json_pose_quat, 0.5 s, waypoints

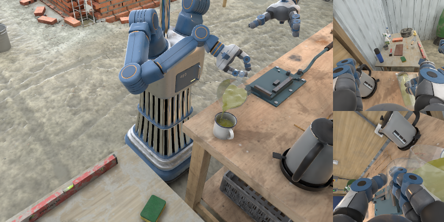R 534 -82 1116, 88 28 -40, -17 -58 -79, 2, tips 0 -14 116, 16 10 119, -15 13 120. L 581 -45 1303, 25 -92 -30, -96 -20 -19, 115, tips 0 72 116, 15 -71 117, -15 -71 117. Camera 943 -880 1701, -52 49 -70, 67 74 2
{"right": {"position": [0.534, -0.082, 1.116], "rotation": [0.345, -0.779, 0.301, -0.428], "gripper": 0.002, "thumb": [0.000, -0.014, 0.116], "index": [0.016, 0.010, 0.119], "middle": [-0.015, 0.013, 0.120]}, "left": {"position": [0.581, -0.045, 1.303], "rotation": [0.311, 0.590, -0.549, 0.504], "gripper": 0.115, "thumb": [0.000, 0.072, 0.116], "index": [0.015, -0.071, 0.117], "middle": [-0.015, -0.071, 0.117]}}

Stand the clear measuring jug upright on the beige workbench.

{"right": {"position": [0.519, -0.038, 1.083], "rotation": [0.153, -0.805, 0.136, -0.558], "gripper": 0.000, "thumb": [-0.001, 0.000, 0.107], "index": [0.016, -0.017, 0.096], "middle": [-0.018, -0.007, 0.109]}}
